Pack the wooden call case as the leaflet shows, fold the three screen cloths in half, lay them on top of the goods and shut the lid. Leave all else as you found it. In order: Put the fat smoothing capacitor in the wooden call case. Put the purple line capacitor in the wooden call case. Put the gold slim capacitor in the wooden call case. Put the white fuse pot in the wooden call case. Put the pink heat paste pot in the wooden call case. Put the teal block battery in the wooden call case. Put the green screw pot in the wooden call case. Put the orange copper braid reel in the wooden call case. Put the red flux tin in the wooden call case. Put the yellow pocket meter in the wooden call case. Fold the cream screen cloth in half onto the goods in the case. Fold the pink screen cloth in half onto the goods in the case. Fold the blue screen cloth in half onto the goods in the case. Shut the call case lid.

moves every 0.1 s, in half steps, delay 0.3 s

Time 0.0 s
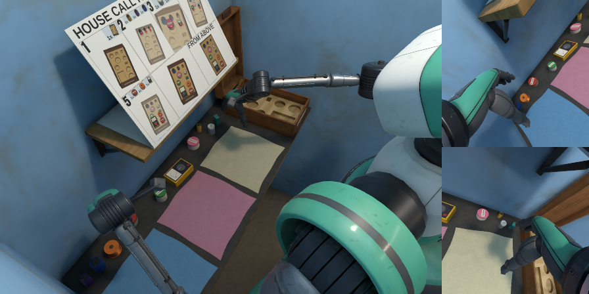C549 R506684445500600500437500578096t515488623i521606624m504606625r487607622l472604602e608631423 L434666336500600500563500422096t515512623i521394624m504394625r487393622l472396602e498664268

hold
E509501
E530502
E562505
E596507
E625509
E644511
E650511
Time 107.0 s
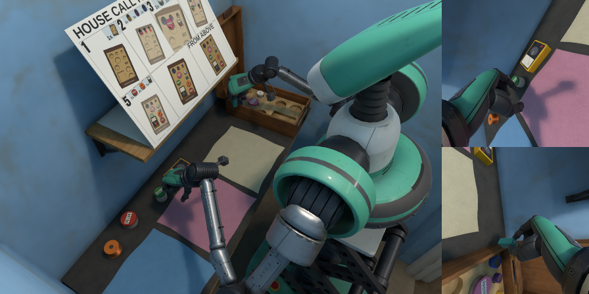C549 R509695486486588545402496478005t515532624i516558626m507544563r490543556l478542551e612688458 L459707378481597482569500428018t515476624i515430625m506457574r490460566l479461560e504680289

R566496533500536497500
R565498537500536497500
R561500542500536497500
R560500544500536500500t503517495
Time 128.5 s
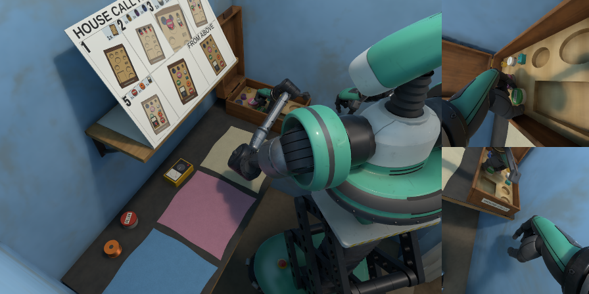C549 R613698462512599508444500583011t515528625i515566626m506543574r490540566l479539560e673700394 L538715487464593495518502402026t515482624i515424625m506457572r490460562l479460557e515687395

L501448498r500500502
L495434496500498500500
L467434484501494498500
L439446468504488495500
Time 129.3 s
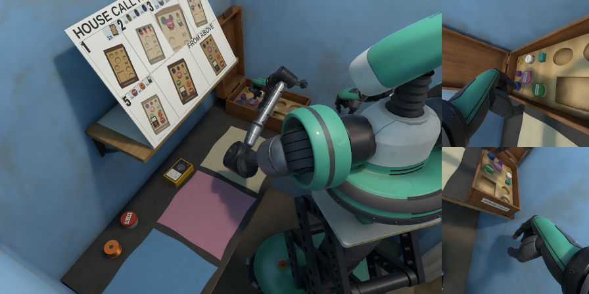C549 R613698462512599508444500583011t515528625i515566626m506543574r490540566l479539560e673700394 L530699483466594495524504403027t515482624i515424625m506457574r490460566l479461559e511685395

L413508437505482494500
L420514427505482494500
L424520420505484494500
L425520419504484495500
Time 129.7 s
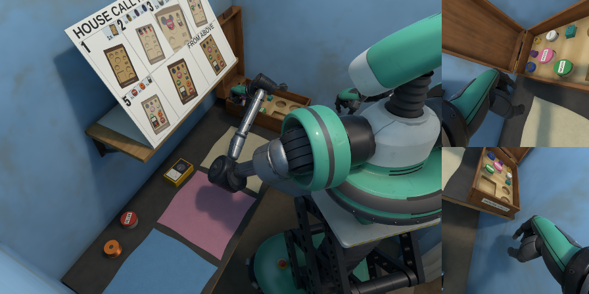C549 R613698462512599508444500583011t515528625i515566626m506543574r490540566l479539560e673700394 L512699473471596495534506406027t515482624i515424625m506457574r490460566l479461559e499684381

L428520418504484495500
L430520420504484495500
L432516416504484495500
L436512411504484495500
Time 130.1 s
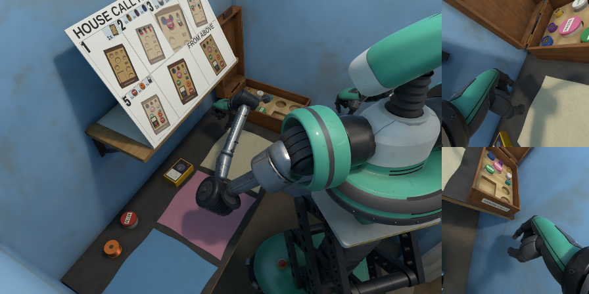C549 R613698462512599508444500583011t515528625i515566626m506543574r490540566l479539560e673700394 L496702457476597496546507411027t515482624i515424625m506457574r490460566l479461559e491682360

L439508407505484494500
L440506405505484494500
L442504403504482495500
L440504402504482495500e563492413
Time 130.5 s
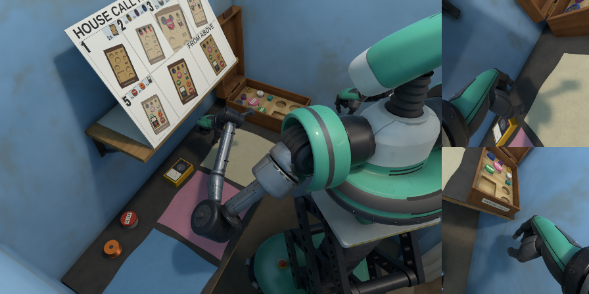C549 R613698462512599508444500583011t515528625i515566626m506543574r490540566l479539560e673700394 L481706437482598497557508418027t515482624i515424625m506457574r490460566l479461559e490676338

L442504403504484495500e566488422
L442502403504484495500e566488432
L443502405505482494500e564488443
L442504406505482494500
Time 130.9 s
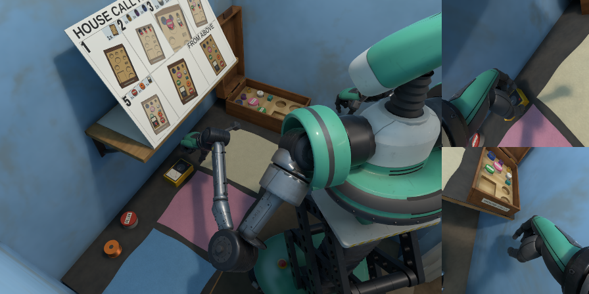C549 R613698462512599508444500583011t515528625i515566626m506543574r490540566l479539560e673700394 L469707417487599499566508426027t515482624i515424625m506457574r490460566l479461559e502675318

L439504407504484495500
L439502407504484495500
L438502408505484494500
L435502413504486495500
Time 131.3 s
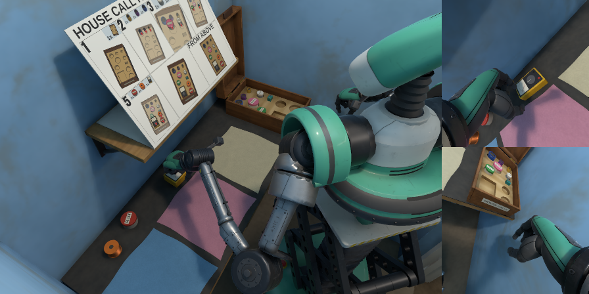C549 R613698462512599508444500583011t515528625i515566626m506543574r490540566l479539560e673700393 L457707397491600502575508435027t515482624i515424625m506457574r490460566l479461559e515672305

L432502413505486496500e520508500
L431502415505486496500e514514505
L431502415505486494500
L431500415504486495500
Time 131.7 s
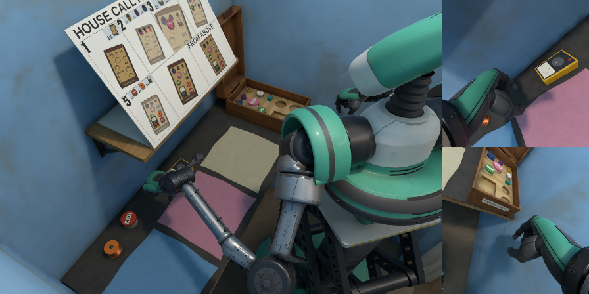C549 R613698462512599508444500583011t515528625i515566626m506543574r490540566l479539560e673700394 L446708381495600504581507442027t515482624i515424625m506457574r490460566l479461559e523669300

L431500415504486495500
L431502415504488495500
L431504421502490497500
L430508430503490500500
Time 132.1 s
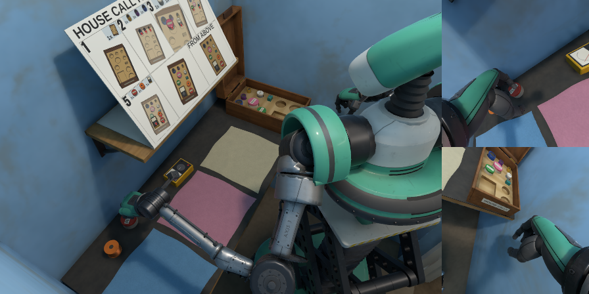C549 R613698462512599508444500583011t515528625i515566626m506543574r490540566l479539560e673700394 L432708363498600507587505451027t515482624i515424625m506457574r490460566l479461559e523670300

L437510447503494500500
L447512461
L463510476
L476506485
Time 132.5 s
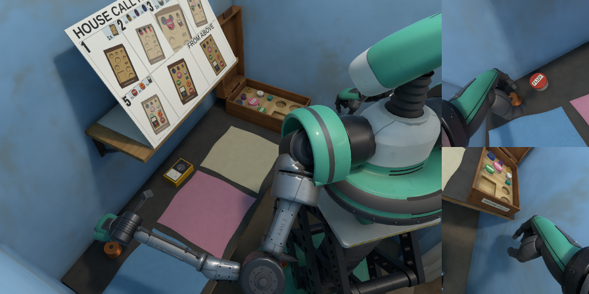C549 R613698462512599508444500583011t515528625i515566626m506543574r490540566l479539560e673700394 L416710345500600510591504459027t515482624i515424625m506457574r490460566l479461559e517668301

L489502492
hold
hold
hold
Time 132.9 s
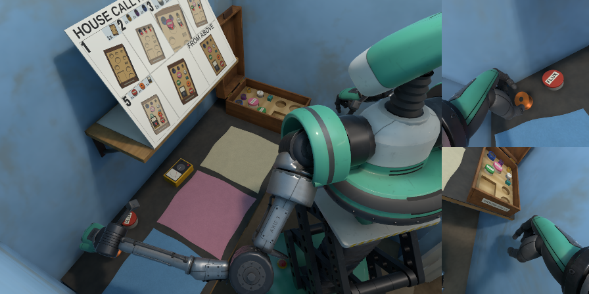C549 R613698462512599508444500583011t515528625i515566626m506543574r490540566l479539560e673700394 L408712340501599510591504459027t515482624i515424625m506457574r490460566l479461559e511667304

L502502501t500503500i500497500
L500506500t500508500i500492500
L500512500
L500516500
L501520498
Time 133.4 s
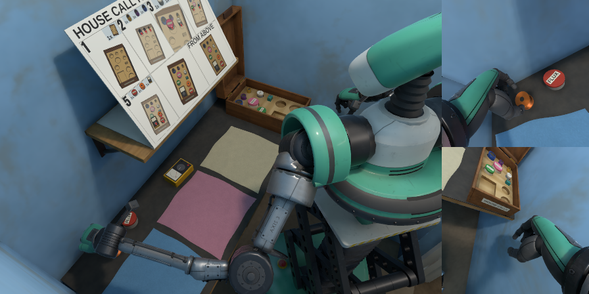C549 R613698462512599508444500583011t515528625i515566626m506543574r490540566l479539560e673700394 L408712340500600510591504459029t515484624i515423625m506457574r490460566l479461559e511667304

L501522498
L501522498
L500520500
L500516500
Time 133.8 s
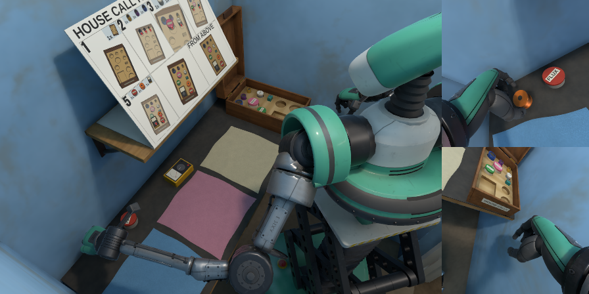C549 R613698462512599508444500583011t515528625i515566626m506543574r490540566l479539560e673700394 L408716340500600510591504459038t515490624i515416625m506457574r490460566l479461559e511668305

L500510500
hold
hold
hold
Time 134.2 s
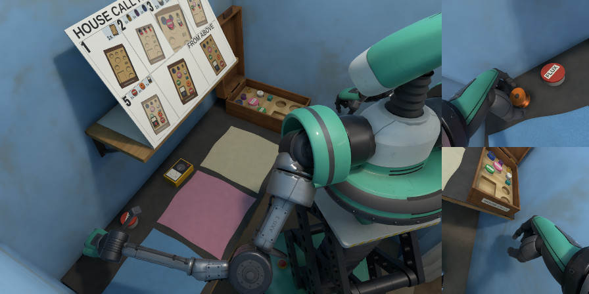C549 R613698462512599508444500583011t515528625i515566626m506543574r490540566l479539560e673700394 L408719340500600510591504459038t515490624i515416625m506457574r490460566l479461559e511670306

Lt500494500i500505500
hold
Lt500494500i500505500
Lt500496500i500505500
Lt500497500i500505500
Lt500497500i500505500
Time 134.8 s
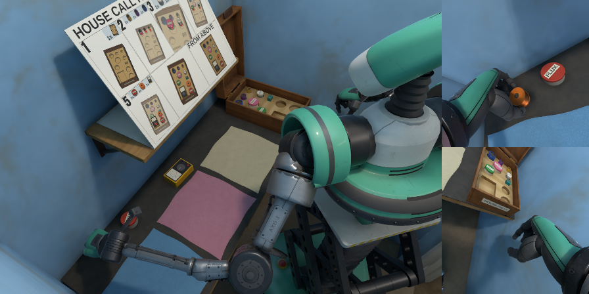C549 R613698462512599508444500583011t515528625i515566626m506543574r490540566l479539560e673700394 L408720340500600510591504459033t515486624i515420625m506457574r490460566l479461559e512670306

Lt500496500i500505500
Lt500497500i500503500
Lt501491499i501508499m500500498r500500498l500500498
Lt502485497i502514497m500500497r500500497l501500497
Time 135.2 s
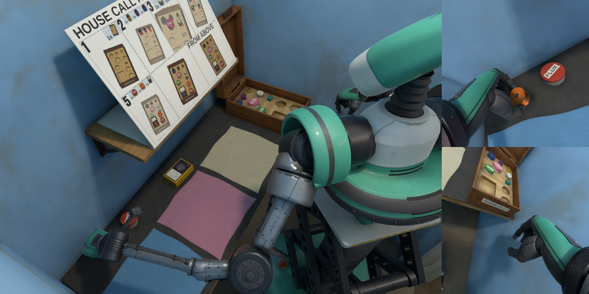C549 R613698462512599508444500583011t515528625i515566626m506543574r490540566l479539560e673700394 L408720340500600510591504459026t515482624i515425625m506457574r490460566l479461559e512670306

Li502515497m500500497
Lt501483497i501517496m500500497r500500497l501499497
Lt501484497m500500497r500500497
Lm500500497l500500498
Lm500500497r500500497l500500498
L501492498
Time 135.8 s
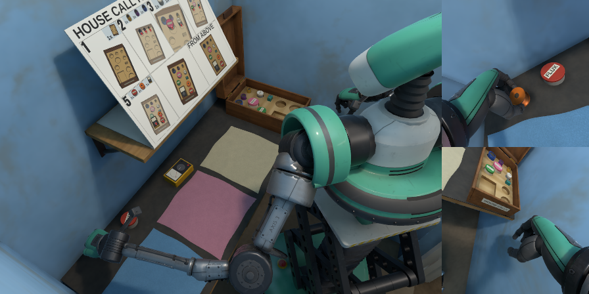C549 R613698462512599508444500583011t515528625i515566626m506543574r490540566l479539560e673700394 L408720340500600510591504459024t515481624i515427625m506456571r490460562l479460556e512670306

L504474498i503516497m500500497r500499497l500499498
L510456503
L517440510m500500497l500499498
L536444529498502499500m500499498r499499499e518482479
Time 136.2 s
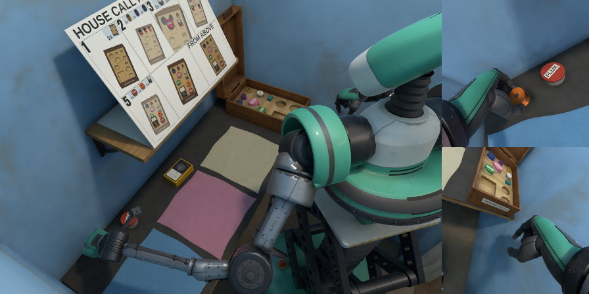C549 R613698462512599508444500583011t515528625i515566626m506543574r490540566l479539560e673700394 L408719339500600510591504459024t515481624i514427625m506456567r490460559l479460553e512670306

L559464555498504499500e530492480
L575486574500506500500e539504484
L579494582500506500500m500499499r500498499
L579494582501506498500
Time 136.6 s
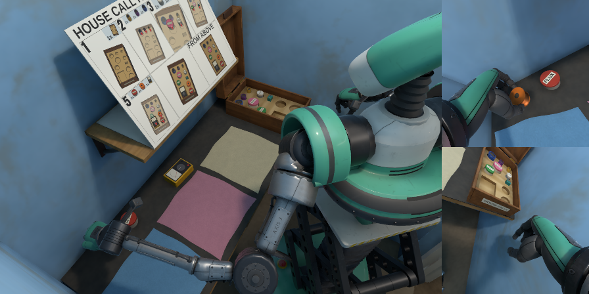C549 R613698462512599508444500583011t515528625i515566626m506543574r490540566l479539560e673700394 L411710341500600510591504459024t515481624i516427625m506456564r490459557l478459552e514667302

L579496582501506498500
L579496582501508498500
L578496584501508498500
L574496586501508498500
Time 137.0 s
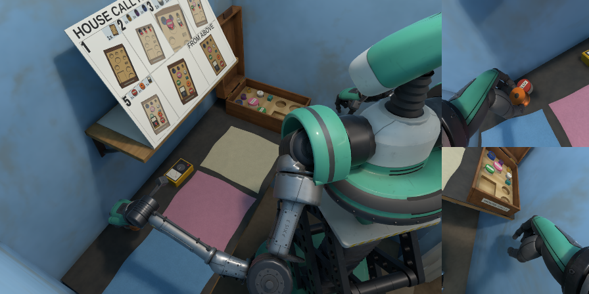C549 R613698462512599508444500583011t515528625i515566626m506543574r490540566l479539560e673700394 L428707358500600509589504455025t515481624i516427625m506455563r490457556l478459551e522668300

L567498591498510499500
L562498595498512499500
L558498597501514498500
L558498597501514498500
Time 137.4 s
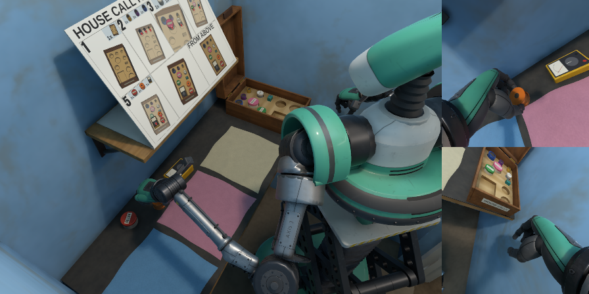C549 R613698462512599508444500583011t515528625i515566626m506543574r490540566l479539560e673700394 L442706374501600510587504451025t515481624i516427625m506455562r490457556l478459551e525671301

L557498598501514498500
L557498598500514500500e445508539
L557498598500514500500
L557498598501514498500
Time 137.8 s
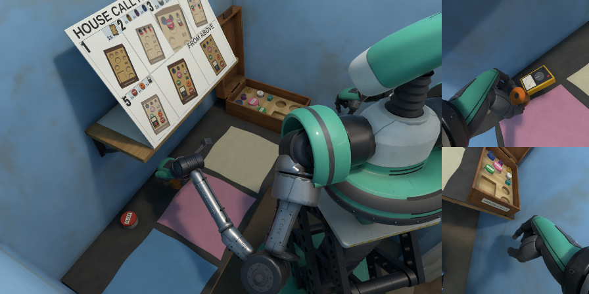C549 R613698462512599508444500583011t515528625i515566626m506543574r490540566l479539560e673700394 L455706393503600509582503444025t515481624i516427625m506455562r490457556l478459551e519674305

L558498597501514498500
L560496595501514498500
L565490591501514498500
L571486586501514498500
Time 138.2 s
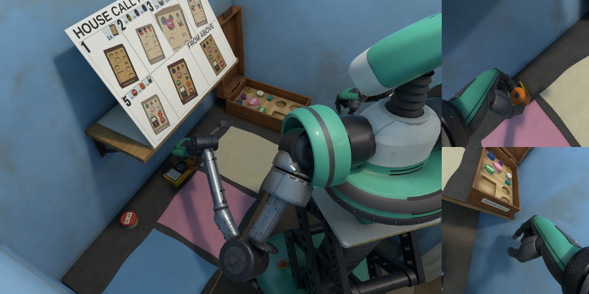C549 R613698462512599508444500583011t515528625i515566626m506543574r490540566l479539560e673699393 L469706416504600509576503435025t515481624i516427625m506455562r490457556l478459551e507676315

L579480582501512498500
L582476577500512500500
L584476575501512498500
L582476574501512498500
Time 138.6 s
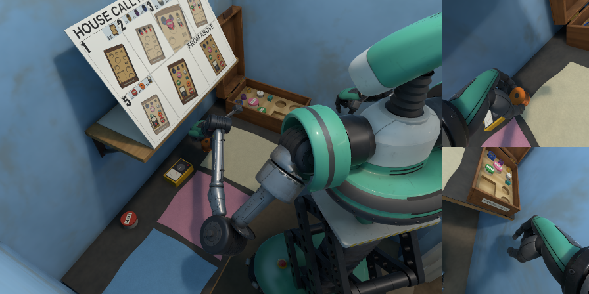C549 R613698462512599508444500583011t515528625i515566626m506543574r490540566l479539560e673699393 L482704436505600508569502427025t515481624i516427625m506455562r490457556l478459551e495677330

L584476575501512498500
L584476575501512498500
L586478575501510498500
L588482573501510498500
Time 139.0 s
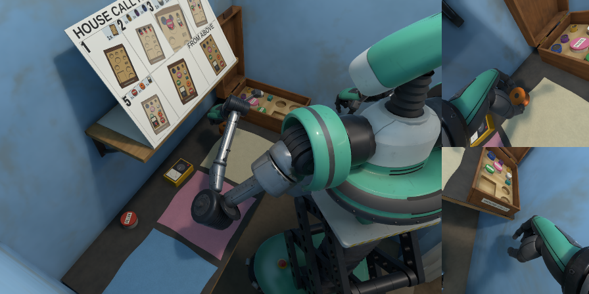C549 R613698462512599508444500583011t515528625i515566626m506543574r490540566l479539560e673699393 L499700451506600507563502422025t515481624i516427625m506455562r490457556l478459551e489679350

L589488572501508498500
L590492570501506498500
L591496569503504500500
L591498569503504500500
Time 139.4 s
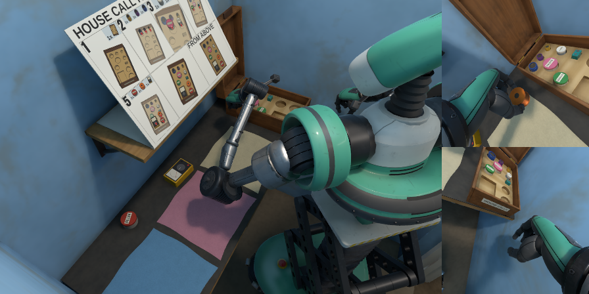C549 R613698462512599508444500583011t515528625i515566626m506543574r490540566l479539560e673699393 L517696467507600507557502418025t515481624i516427625m506455562r490457556l478459551e495683372

L591498569501504498500
L591498569500504500500
L591500566500504500500
L581518559501504498500
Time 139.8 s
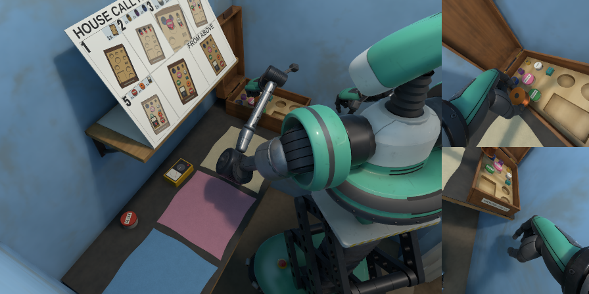C549 R613698462512599508444500583011t515528625i515566626m506543574r490540566l479539560e673699393 L536695482507599507554502416025t515481624i516427625m506455562r490457556l478459551e507685391

L563546546e530488530
L539564528e505492514
L518564516e500502500
L507554507e503510492
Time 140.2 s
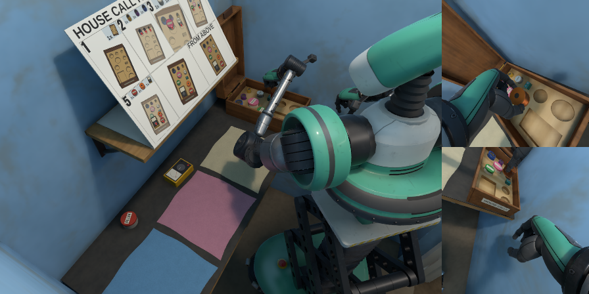C549 R613698462512599508444500583011t515528625i515566626m506543574r490540566l479539560e673699393 L554696496507600506551502414025t515481624i516427625m506455562r490457556l478459551e521682405

L505534504
L503518500
hold
hold
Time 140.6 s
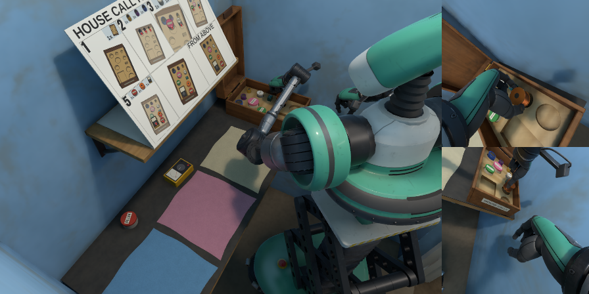C549 R613698462512599508444500583011t515528625i515566626m506543574r490540566l479539560e673700394 L560708500508599507551502414025t515481624i516427625m506455562r490457556l478459551e522682406

hold
hold
hold
L499500502
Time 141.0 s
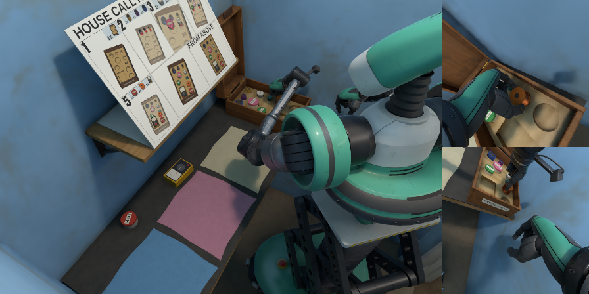C549 R613698462512599508444500583011t515528625i515566626m506543574r490540566l479539560e673700394 L560711500508599507551502414025t515481624i516427625m506455562r490457556l478459551e523682406

hold
L500504503
L502506501
L500508500
L500508500
L500508500
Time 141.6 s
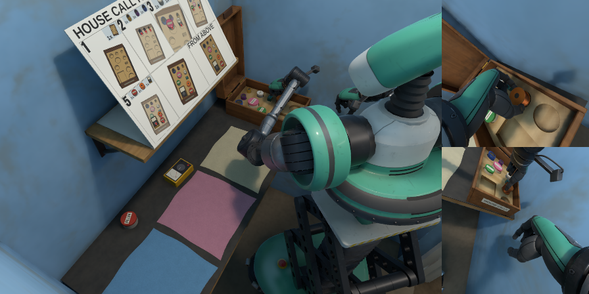C549 R613698462512599508444500583011t515528625i515566626m506543574r490540566l479539560e673700394 L560711501508599507551502414025t515481624i516427625m506455562r490457556l478459551e523682406

L501508498
L501510498
L498508499
hold
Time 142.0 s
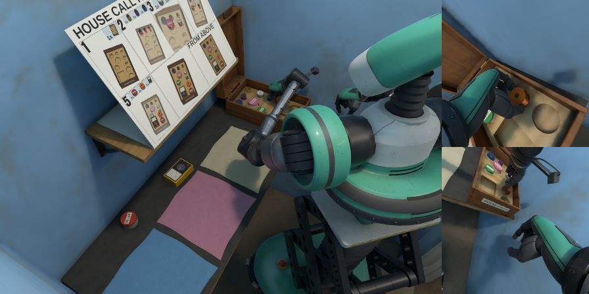C549 R613698462512599508444500583011t515528625i515566626m506543574r490540566l479539560e673700394 L560713501508599507551502414025t515481624i516427625m506455562r490457556l478459551e523683405

hold
hold
Lt501492499i500508499
Lt500499500i500501500
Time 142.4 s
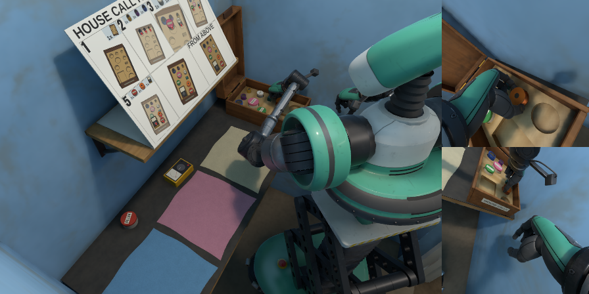C549 R613698462512599508444500583011t515528625i515566626m506543574r490540566l479539560e673700394 L560715501508599507551502414025t515481624i516427625m506455562r490457556l478459551e523683405

Lt500501500i500499500
Lt500502500i501499500
Lt500502500i500498500
Lt500503500i500498500
Lt500503500i500496500m500501504r500502504l500500502
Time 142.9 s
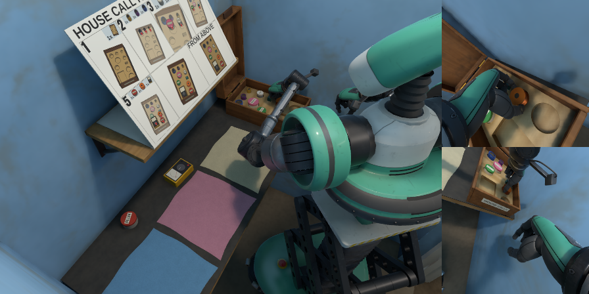C549 R613698462512599508444500583011t515528625i515566626m506543574r490540566l479539560e673700394 L560714501508599507551502414027t515482624i515425626m506455562r490457556l478459551e523683405

Lm500502507r500501503l500501503
Lm500502507r500502507l501502506
Li499499500m500501507r500500504
Lm500500505r500500504l500500503
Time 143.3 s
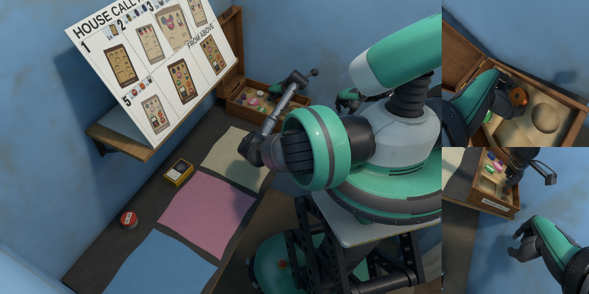C549 R613698462512599508444500583011t515528625i515566626m506543574r490540566l479539560e673700394 L560714501508599507551502414032t515486624i516422626m506455565r490458558l478459552e523683405

Lr500500502l500500502
Lr500500502l500500502
hold
Lm500500501r500501501
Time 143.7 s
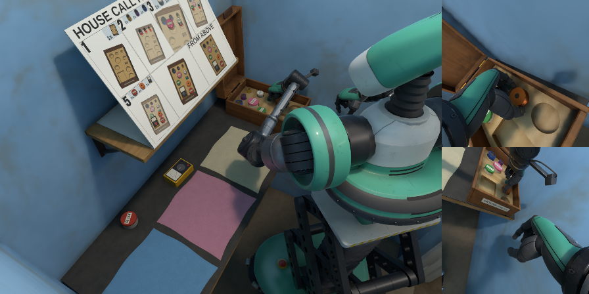C549 R613698462512599508444500583011t515528625i515566626m506543574r490540566l479539560e673700394 L560714501508599507551502414033t515486624i515420626m506457573r490459564l478460558e523683405

L500492500r500501501
L501478498
L500458497
L498438496
L481432486
L455440467
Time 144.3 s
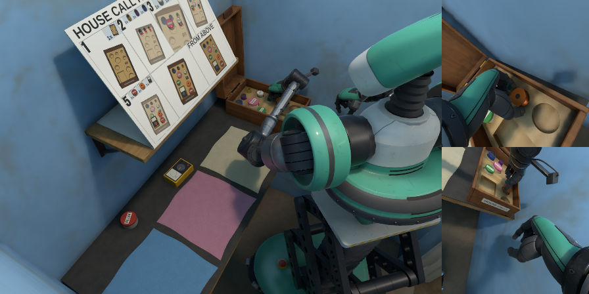C549 R613698462512599508444500583011t515528625i515566626m506543574r490540566l479539560e673700394 L560713501508599507551502414033t515486624i515420626m506457574r490460565l478461559e523683405

L430462450500498500500e438502463
L417484440501498498500e428508443
L411496435501498498500e427510430
L409502434501498498500e430506422
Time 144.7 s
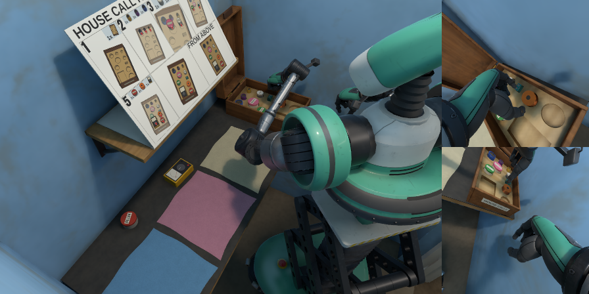C549 R613698462512599508444500583011t515528625i515566626m506543574r490540566l479539560e673700394 L556700497508599507551502414033t515486624i515420626m506457574r490460566l478461559e519681405

L411500435501496498500
L411502435
L409504434500498500500
L409504434501498498500
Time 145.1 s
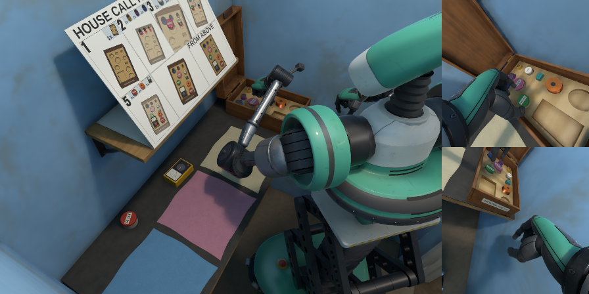C549 R613698462512599508444500583011t515528625i515566626m506543574r490540566l479539560e673700394 L538698484509599509553503415033t515486624i515420626m506457574r490460566l478461559e504683392

L412508434501496498500e441466401
L414514435501496498500
L414518435501496498500
L413518432503496500500
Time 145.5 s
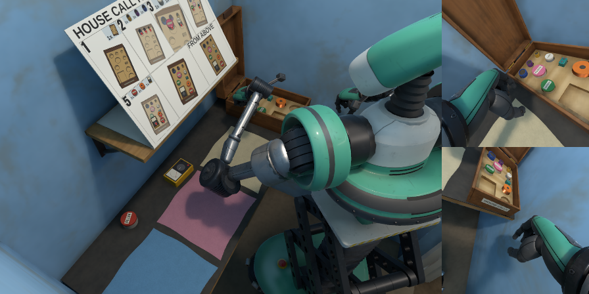C549 R613698462512599508444500583011t515528625i515566626m506543574r490540566l479539560e673700393 L520699471510599510554503416033t515486624i515420626m506457574r490460566l478461559e492680372

L415516433503496500500
L417518435501496498500
L416518432501496498500
L418516426501494498500
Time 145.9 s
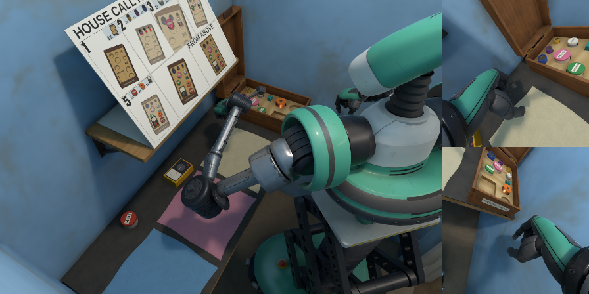C549 R613698462512599508444500583011t515528625i515566626m506543574r490540566l479539560e673700393 L502702457511599512557504418033t515486624i515420626m506457574r490460566l478461559e482669350

L423514419501494498500
L430510412501494498500
L435506406502494497500
L439504404504492498500
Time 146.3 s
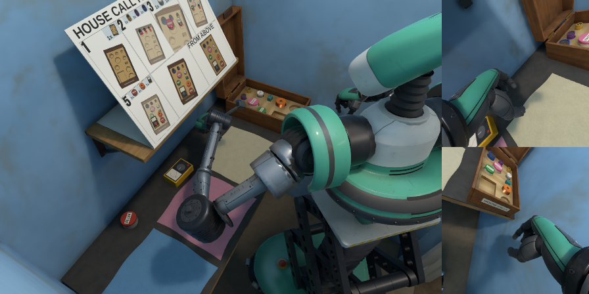C549 R613698462512599508444500583011t515528625i515566626m506543574r490540566l479539560e673700393 L485705443512598514559504419033t515486624i515420626m506457574r490460566l478461559e484663331

L440504405504492498500
L442504406502494497500
L442502406502494497500e557496455
L442502406502494497500e558510468
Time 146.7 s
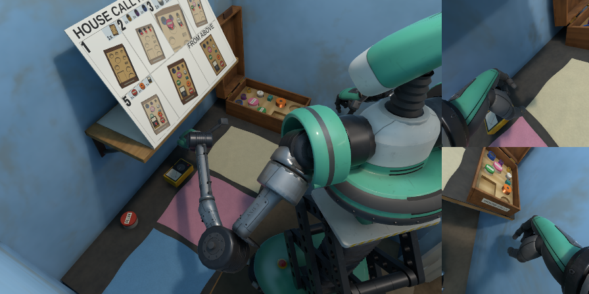C549 R613698462512599508444500583011t515528625i515566626m506543574r490540566l479539560e673700394 L471707424514597518562505422033t515486624i515420626m506457574r490460566l478461559e498666313

L441504408502494497500e552512476
L440506409502494497500e546524491
L435506413502496497500e530520500
L427510420502496497500e508510503
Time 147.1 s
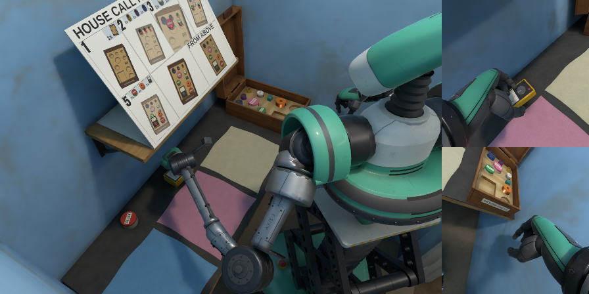C549 R613698462512599508444500583011t515528625i515566626m506543574r490540566l479539560e673700394 L461707407515597520566506425033t515486624i515420626m506457574r490460566l478461559e511666303

L420510427504494498500e489500505
L417512430504494498500
L418512433502494497500
L421510435501496498500
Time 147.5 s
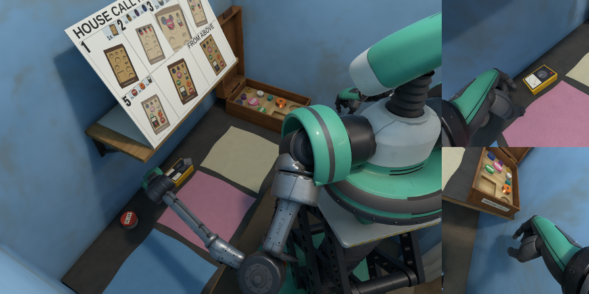C549 R613698462512599508444500583011t515528625i515566626m506543574r490540566l479539560e673699393 L446709386516596523569506428033t515486624i515420626m506457574r490460566l478461559e517669302

L429510441501496498500
L442508451503496500500
L457506464
L472504477500498500500
